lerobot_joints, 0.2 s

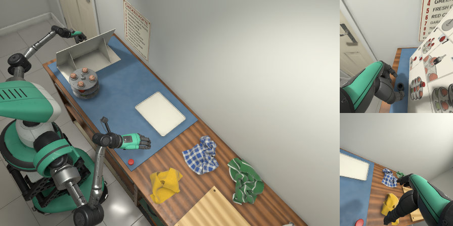R joints 106 98 -49 134 -101 98 -127, 378 -387 304, 21 -11 -97, 88 -41 24, 96, tips 15 -12 123, 21 106 124, 4 106 125, -13 107 122, -28 104 102. L joints 69 70 -47 60 89 -54 17, 618 568 75, 21 -38 -90, -88 -47 -1, 28, tips 15 -17 125, 15 -77 125, 7 -44 74, -10 -40 66, -21 -39 60. Torso joints 204. Base. Camera 108 -733 1354, 42 31 -85, 74 -65 13
{"right_j1.pos": 106.5, "right_j2.pos": 98.3, "right_j3.pos": -48.9, "right_j4.pos": 133.8, "right_j5.pos": -101.4, "right_j6.pos": 97.9, "right_j7.pos": -126.9, "right_grip.pos": 100, "right_thumb_x.pos": 15.0, "right_thumb_y.pos": -12.0, "right_thumb_z.pos": 123.1, "right_index_x.pos": 21.1, "right_index_y.pos": 105.7, "right_index_z.pos": 124.2, "right_middle_x.pos": 4.0, "right_middle_y.pos": 106.2, "right_middle_z.pos": 125.3, "right_ring_x.pos": -12.5, "right_ring_y.pos": 106.7, "right_ring_z.pos": 121.6, "right_little_x.pos": -28.1, "right_little_y.pos": 104.4, "right_little_z.pos": 102.2, "left_j1.pos": 68.6, "left_j2.pos": 70.4, "left_j3.pos": -46.5, "left_j4.pos": 59.6, "left_j5.pos": 88.9, "left_j6.pos": -54.0, "left_j7.pos": 17.4, "left_grip.pos": 29, "left_thumb_x.pos": 14.8, "left_thumb_y.pos": -16.9, "left_thumb_z.pos": 124.5, "left_index_x.pos": 14.7, "left_index_y.pos": -76.6, "left_index_z.pos": 125.0, "left_middle_x.pos": 6.7, "left_middle_y.pos": -43.9, "left_middle_z.pos": 73.8, "left_ring_x.pos": -9.5, "left_ring_y.pos": -40.2, "left_ring_z.pos": 66.1, "left_little_x.pos": -21.4, "left_little_y.pos": -38.9, "left_little_z.pos": 59.6, "t1.pos": 204.1, "forward.pos": 0.0, "left.pos": 0.0, "turn_left.pos": 0.0}

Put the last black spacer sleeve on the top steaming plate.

{"right_j1.pos": 106.5, "right_j2.pos": 98.3, "right_j3.pos": -48.9, "right_j4.pos": 133.8, "right_j5.pos": -101.4, "right_j6.pos": 98.0, "right_j7.pos": -126.9, "right_grip.pos": 100, "right_thumb_x.pos": 14.9, "right_thumb_y.pos": -11.9, "right_thumb_z.pos": 123.1, "right_index_x.pos": 21.1, "right_index_y.pos": 105.6, "right_index_z.pos": 124.3, "right_middle_x.pos": 3.9, "right_middle_y.pos": 106.2, "right_middle_z.pos": 125.3, "right_ring_x.pos": -12.6, "right_ring_y.pos": 106.7, "right_ring_z.pos": 121.6, "right_little_x.pos": -28.2, "right_little_y.pos": 104.3, "right_little_z.pos": 102.2, "left_j1.pos": 68.1, "left_j2.pos": 68.1, "left_j3.pos": -45.8, "left_j4.pos": 56.0, "left_j5.pos": 91.0, "left_j6.pos": -54.0, "left_j7.pos": 11.6, "left_grip.pos": 29, "left_thumb_x.pos": 14.9, "left_thumb_y.pos": -18.5, "left_thumb_z.pos": 124.5, "left_index_x.pos": 14.7, "left_index_y.pos": -75.6, "left_index_z.pos": 125.0, "left_middle_x.pos": 6.7, "left_middle_y.pos": -43.9, "left_middle_z.pos": 73.2, "left_ring_x.pos": -9.6, "left_ring_y.pos": -40.2, "left_ring_z.pos": 66.2, "left_little_x.pos": -21.2, "left_little_y.pos": -38.8, "left_little_z.pos": 59.5, "t1.pos": 204.1, "forward.pos": 0.0, "left.pos": 0.0, "turn_left.pos": 0.0}
